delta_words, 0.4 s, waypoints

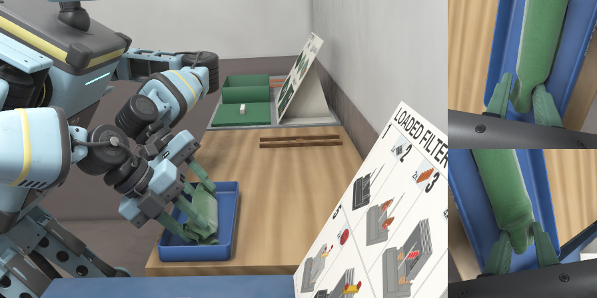R -76 380 847, 65 75 13, 76 -64 -6, 27. L -65 382 1032, 62 75 -22, -76 65 6, 27. Base. Camera 413, -2 27 96, 100 6 0

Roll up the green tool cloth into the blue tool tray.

R left 1 up 18 near 7 tipleft 1 open 19 L right 1 up 19 away 7 tipleft 2 open 19 B500500500
